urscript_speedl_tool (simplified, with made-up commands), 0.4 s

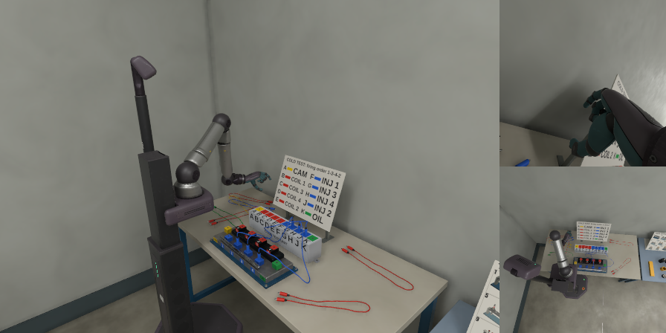R 65 713 1744, 73 68 6, 66 -72 20, 45, tips 14 5 122, 15 89 123, 6 43 74, -10 40 66, -22 39 59. Base. Camera 903, -1 32 95, 100 4 0

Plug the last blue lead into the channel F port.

speedl(in_tool([0.019, -0.037, 0.033, 0.05, -0.14, 0.78]), a=5)
rq_move(134)
set_thumb([0.000, 0.000, 0.000])
set_index([0.000, 0.000, 0.000])
set_middle([0.000, 0.000, 0.000])
set_ring([0.000, 0.000, 0.000])
set_little([0.000, 0.000, 0.000])
set_base([0.000, 0.000, 0.000])
